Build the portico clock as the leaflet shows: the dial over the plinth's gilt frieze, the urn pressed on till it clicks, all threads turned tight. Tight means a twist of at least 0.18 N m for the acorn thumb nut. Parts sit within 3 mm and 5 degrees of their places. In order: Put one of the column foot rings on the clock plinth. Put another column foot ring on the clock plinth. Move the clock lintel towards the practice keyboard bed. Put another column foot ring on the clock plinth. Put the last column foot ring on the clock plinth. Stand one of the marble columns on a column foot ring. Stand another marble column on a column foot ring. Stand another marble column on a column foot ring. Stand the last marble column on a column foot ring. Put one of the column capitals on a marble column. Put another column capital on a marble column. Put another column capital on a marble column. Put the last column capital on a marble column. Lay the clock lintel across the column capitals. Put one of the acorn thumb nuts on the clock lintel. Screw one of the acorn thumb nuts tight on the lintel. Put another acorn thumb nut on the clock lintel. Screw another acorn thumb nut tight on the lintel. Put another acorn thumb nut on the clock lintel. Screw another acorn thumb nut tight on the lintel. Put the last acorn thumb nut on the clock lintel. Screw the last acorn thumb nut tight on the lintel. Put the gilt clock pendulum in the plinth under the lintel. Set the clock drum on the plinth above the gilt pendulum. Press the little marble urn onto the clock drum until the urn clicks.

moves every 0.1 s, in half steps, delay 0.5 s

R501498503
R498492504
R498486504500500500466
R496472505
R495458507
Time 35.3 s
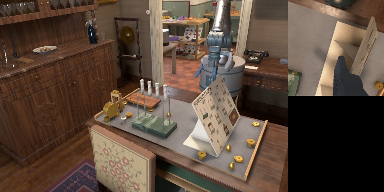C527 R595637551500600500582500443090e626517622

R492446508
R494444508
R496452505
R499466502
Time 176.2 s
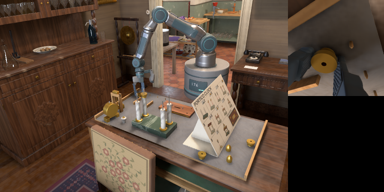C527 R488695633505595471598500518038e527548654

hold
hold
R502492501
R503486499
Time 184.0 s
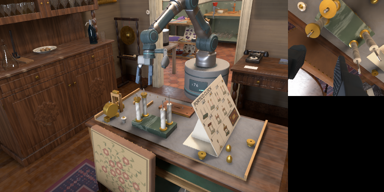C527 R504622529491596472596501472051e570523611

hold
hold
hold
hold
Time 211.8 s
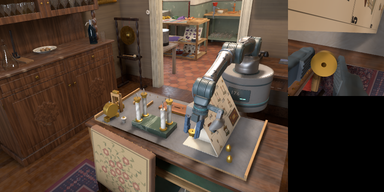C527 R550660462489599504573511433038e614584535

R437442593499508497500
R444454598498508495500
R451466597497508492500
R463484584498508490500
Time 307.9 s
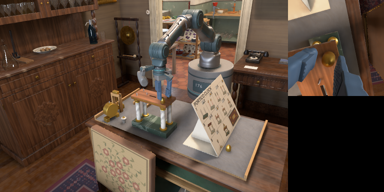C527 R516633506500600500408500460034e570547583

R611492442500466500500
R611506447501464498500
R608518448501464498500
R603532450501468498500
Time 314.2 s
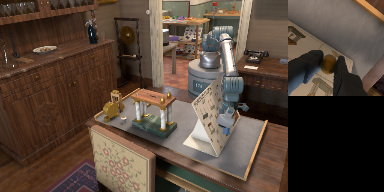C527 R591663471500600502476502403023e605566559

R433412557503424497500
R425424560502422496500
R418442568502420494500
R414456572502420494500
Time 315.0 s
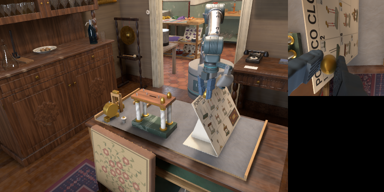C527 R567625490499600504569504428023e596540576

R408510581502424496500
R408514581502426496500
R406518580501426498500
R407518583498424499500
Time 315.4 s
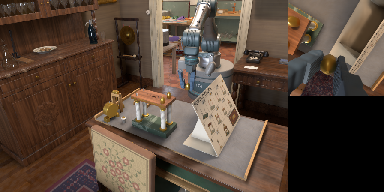C527 R548622505501600505597500475023e587533585

R409518583498424499500
R411518584497424501500
R414520581497426501500
R418518577497432501500
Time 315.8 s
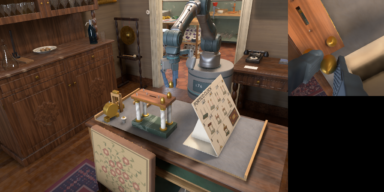C527 R529625521501600506596497528023e579531593

R431518567497444501500
R445516553497456501500
R465510537497472501500
R482504523499484502500
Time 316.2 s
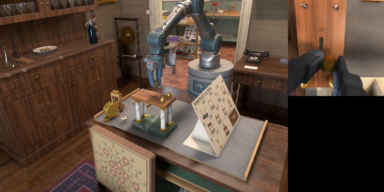C527 R510630538500600503568498573023e571530601

R494500510499492502500
hold
R502496501500500500500
hold
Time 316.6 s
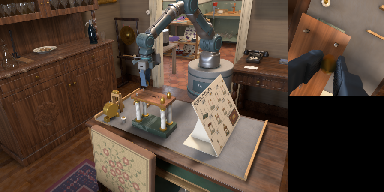C527 R497634549499600501541500591023e565531606

hold
R502500501
R499504502
R496510505
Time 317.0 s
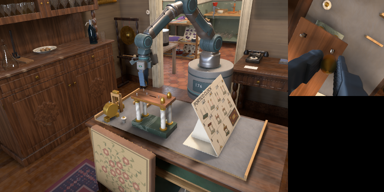C527 R496634551499600500538500593023e564531606

R493514506
R493518506
R494520504
R497518503
R501516503
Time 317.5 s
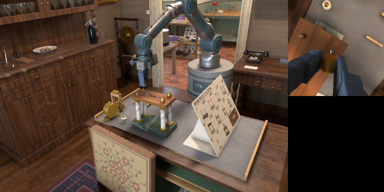C527 R495635551499600501538500593023e563532606

R502514501
R502514501
R502508501
hold
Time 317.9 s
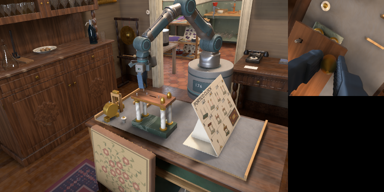C527 R494639552499600501538500593023e561534605

R500500500
hold
hold
R502500501498524499500
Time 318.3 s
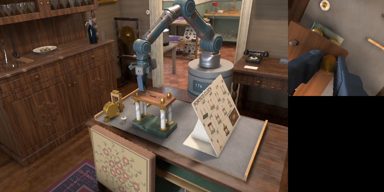C527 R494643552499600501538500593023e561535605

R503500499499550497500
R505500498499582497500
R507500494500604500500
R508500492500616500500
R506500492500618500500
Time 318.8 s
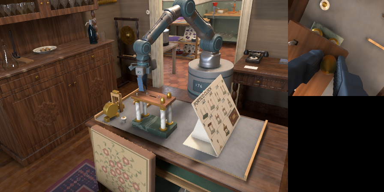C527 R494643552499600501539500592023e560535605

R504500491498618499500
R502500490498616499500
R498500490498616499500
R498500490500618500500
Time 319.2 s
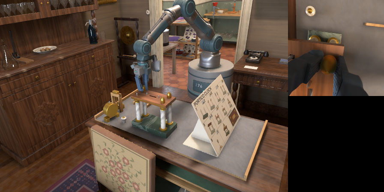C527 R495643551500600501584500554023e561535604

R495500491500618500500
R492500492500618500500
R492500494499618502500
R491500496499618502500
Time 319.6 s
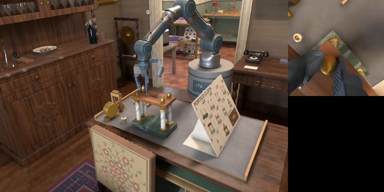C527 R496643548500600500597500474023e561536603

R490500498499616502500
R489500500499616502500
R490500504499618502500
R490500504499618502500
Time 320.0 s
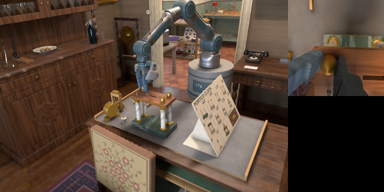C527 R495643546501600501546500411023e560538602

R491500507500618500500
R492500508500618500500
R494500510499618502500
R495500511501616503500
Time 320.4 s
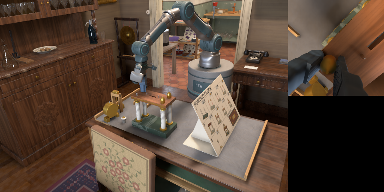C527 R492643546501600500466501406023e558539602

R498500510502616501500
R500500511502614501500
R501500509500596500500
R502500505500570500511
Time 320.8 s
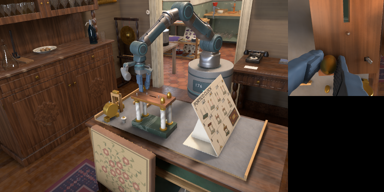C527 R490643548501600500407501462023e557539602

R501500503502538501500
hold
hold
R506494502499498502500
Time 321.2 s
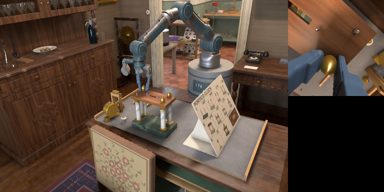C527 R490643550501600500408501540023e557539603

R501494503499478502500
R499494502500452500500
R497496497500420500500
R498496488500398500500
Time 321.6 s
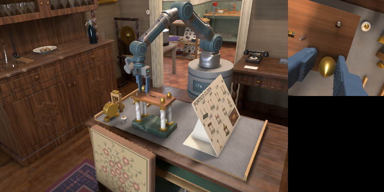C527 R490644550501600501420500560034e557539603

R502496486500386500500
R506498485500384500500
R510498487498382499500
R511496489498382499500
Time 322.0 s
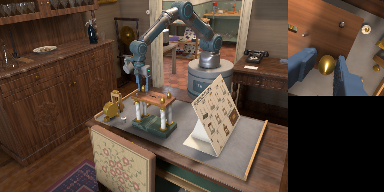C527 R489643550500600501409500541034e557539604

R513496490498384499500
R514496493499384502500
R518498494499384502500
R519498497500384500500
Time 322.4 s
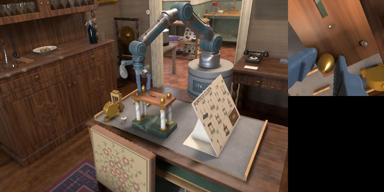C527 R489643547500600501407501462034e557540602

R519498501500384500500
R517496505500382500500
R516496509500382500500
R515496511500384500500
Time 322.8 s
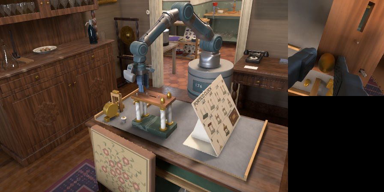C527 R491643545500600500466500406034e559539601

R511498511500384500500
R510498513501384498500
R506498516501384498500
R504496517500384500500
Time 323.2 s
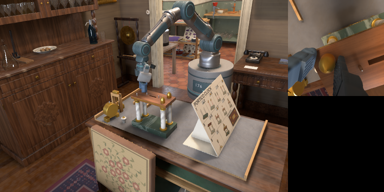C527 R494643546500600500547500412034e560537602

R502496516500384500500
R498496514500382500500
R495498513500382500500
R493498512500384500500
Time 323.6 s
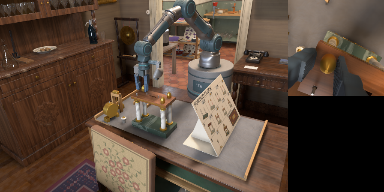C527 R496643548500600500597500475034e561535603

R491498511500384500500
R490498509500384500500
R488498504500384500500
R489496500499386502500
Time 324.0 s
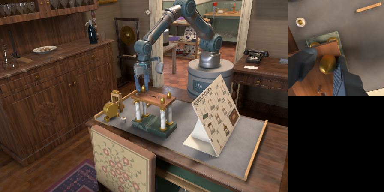C527 R496643551500600500583500555034e561534605

R493496495499406502500
R496496494499432502500
R500498496500462500500
R503498499500486500478
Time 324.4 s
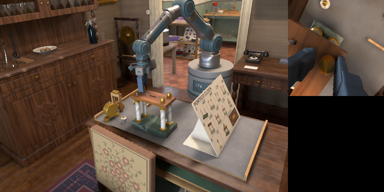C527 R493643553501600500516500599034e559536605

hold
hold
hold
hold
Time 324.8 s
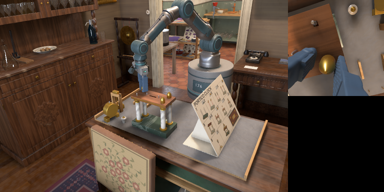C527 R491643552500600500456500590034e558537605

hold
hold
hold
R506498502500524500500
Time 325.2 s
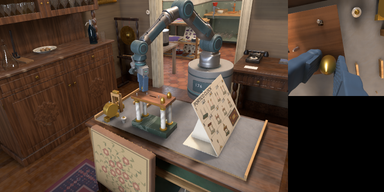C527 R491643551501600500454500589024e559537605

R507498503500550500500
R512498503500580500500
R514498502500602500500
R515498500500614500500
R515498495500616500500
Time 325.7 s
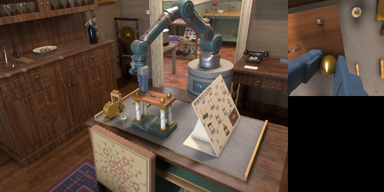C527 R491643552500600500459500591024e559537605

R514498493500616500500
R513498490500618500500
R509498489498618499500
R508498486498616499500
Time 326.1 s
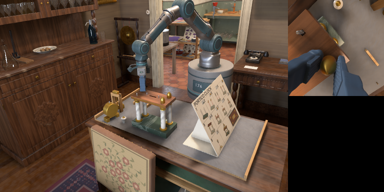C527 R493643552500600500525500597024e560535605

R504498484498616499500
R501498483500616500500
R498498484500616500500
R494498484497616501500
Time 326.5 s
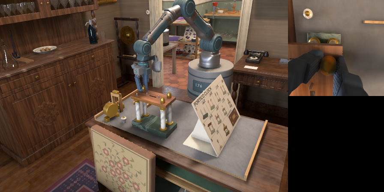C527 R495643551500600501589500546024e561535604

R491498485497616501500
R489498489499616502500
R486498492499616502500
R485498494499616502500
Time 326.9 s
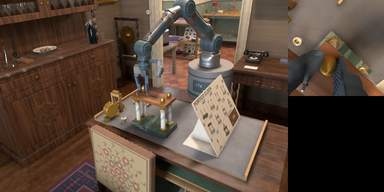C527 R496643548501600501594500465023e561536602

R486498498499616502500
R485498500499616502500
R485498505499618502500
R486498507501618503500
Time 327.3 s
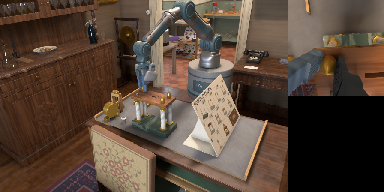C527 R495643546501600501538501407023e559538601

R487498510501616503500
R491498511501616503500
R492498514501616503500
R496498516501616503500
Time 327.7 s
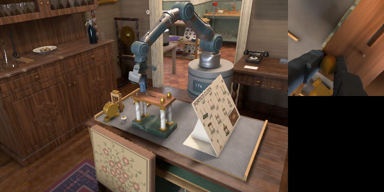C527 R492643546502600500456501410023e558540601

R498498514502616501500
R502498516502614501500
R504498512502594501500
R504498510502568501511
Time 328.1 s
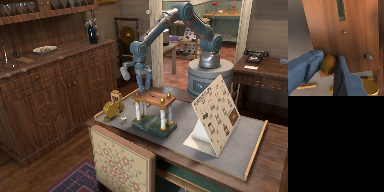C527 R490643548501600500404501472023e557539602

R504496506502538501500
hold
hold
R502498501500494500500
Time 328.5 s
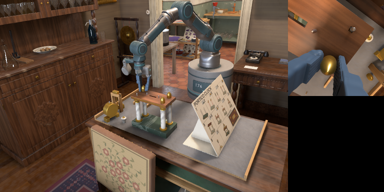C527 R490643550501600500412501547023e558538604

R500498500500476500500
R496498498499452502500
R496496494499420502500
R498496488500396500500
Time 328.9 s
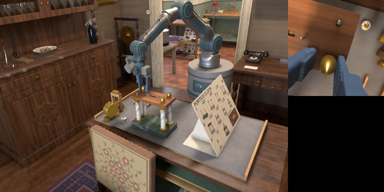C527 R490643551501600500421500561034e558538604

R502496486500386500500
R504498484500384500500
R507498488498384499500
R511498489498384499500
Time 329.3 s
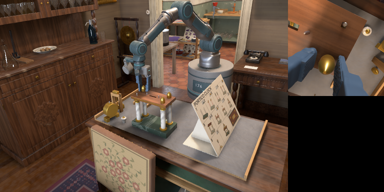C527 R489643550500600500405500533034e557539604

R515496491497384501500
R516496492499382502500
R517496496500382500500
R516498498500384500500
